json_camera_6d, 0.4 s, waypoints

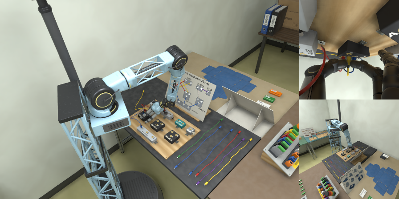R -13 107 1895, -63 36 69, -36 65 -67, 5, tips 0 -16 158, 30 93 177, 0 12 161, -30 94 176. Camera 1393, -11 -75 -66
{"arm": {"position": [-0.013, 0.107, 1.895], "rotation": [0.685, 0.670, 0.285, -0.359, 0.651, -0.669], "gripper": 0.005, "thumb": [0.000, -0.016, 0.158], "index": [0.030, 0.093, 0.177], "middle": [0.000, 0.012, 0.161], "ring": [-0.030, 0.094, 0.176]}}

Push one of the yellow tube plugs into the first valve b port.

{"arm": {"position": [-0.010, 0.108, 1.895], "rotation": [0.689, 0.670, 0.278, -0.360, 0.648, -0.671], "gripper": 0.000, "thumb": [0.000, -0.009, 0.154], "index": [0.030, 0.094, 0.177], "middle": [0.000, 0.001, 0.155], "ring": [-0.030, 0.094, 0.177]}}
